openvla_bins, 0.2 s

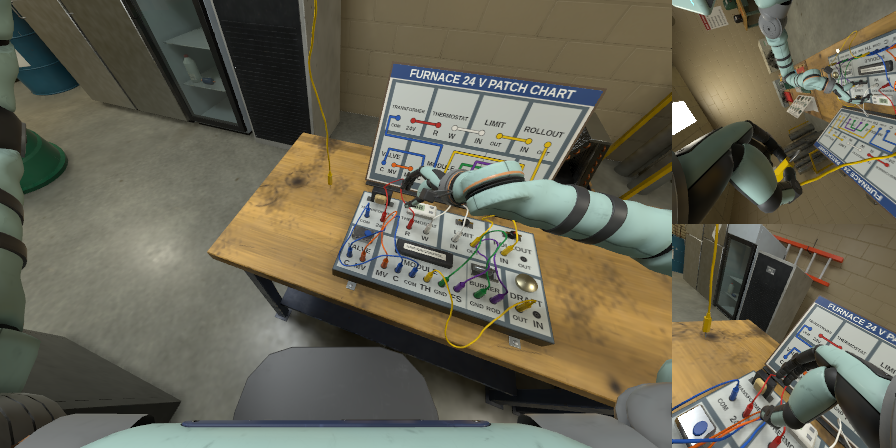R 167 -67 522, -35 40 84, 6 -89 45, 37, tips 13 15 105, 20 64 105, 5 64 105. L -59 -316 232, 51 -30 80, -81 -47 34, 3, tips 15 -27 90, 16 -47 91, 5 -38 53. Base. Head 0 49. Camera 587, 0 -59 -80

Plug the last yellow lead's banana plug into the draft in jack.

128 128 128 128 128 128 117 128 128 128 128 128 128 128 128 128 128 128 128 128 128 128 0 128 128 128 128 128 128 128 128 128 128 128 128 128 128
